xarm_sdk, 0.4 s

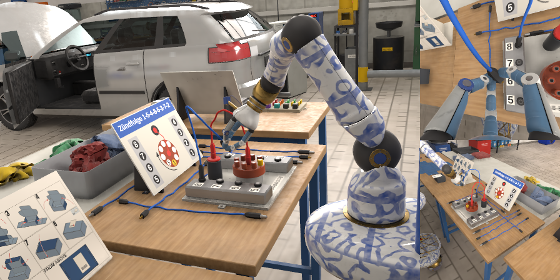R 532 -165 1039, 58 26 -77, -40 -73 -55, 7, tips 0 -2 147, 22 12 146, -5 6 147. Base. Camera -28 1111 1496, 42 -86 -30, -91 -41 -9
arm.set_servo_cartesian([532.1, -165.1, 1038.5, -144.4, -18.5, -41.5])
arm.set_gripper_position(44)
arm.move_thumb(0.0, -2.4, 146.6)
arm.move_index(22.1, 12.0, 145.8)
arm.move_middle(-4.8, 5.9, 147.4)
base.move(0.0, 0.0, 0.0)

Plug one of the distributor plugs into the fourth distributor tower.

arm.set_servo_cartesian([496.3, -276.3, 1045.4, -122.0, -25.0, -62.5])
arm.set_gripper_position(138)
arm.move_thumb(0.0, 22.3, 129.8)
arm.move_index(-6.5, -4.3, 128.6)
arm.move_middle(25.0, -14.4, 121.1)
